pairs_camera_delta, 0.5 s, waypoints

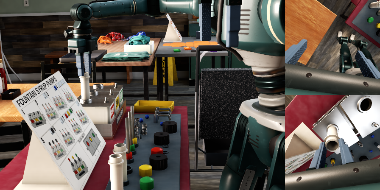R -207 -83 1572, 2 97 23, 52 -21 83, 29. L 144 -110 840, 3 97 23, -26 -21 94, 110. Base. Camera 499, -3 -97 -23

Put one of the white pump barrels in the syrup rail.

R: position x=+1 y=+23 z=+6 rotation rx=-0.5 ry=-14.5 rz=-3.4 grip=-29 | L: position x=+0 y=+0 z=+0 | base forward=+0 left=+0 turn_left=+0.0
